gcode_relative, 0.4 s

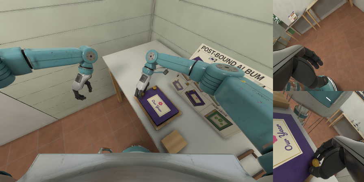R 458 -33 886, 0 1 -100, -78 62 1, 29, tips 15 25 124, 24 69 125, 6 69 126. L 432 288 927, 0 0 -100, 86 -52 0, 33, tips 15 -23 124, 24 -70 125, 7 -71 126. Base. Head 0 54. Camera 138 1 1361, 58 0 -81, 0 -100 0

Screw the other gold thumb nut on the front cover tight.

T1 G91 G1 X0.8 Y-0.6 Z0.0 A0.0 B0.1 C0.0 S26.7
T1 M100 (thumb) 0.0 2.5 0.0
T1 M100 (index) 0.0 -1.7 0.0
T1 M100 (middle) 0.0 -3.2 0.0
T2 G91 G1 X0.0 Y0.0 Z0.0 A0.0 B0.0 C0.0 S32.8
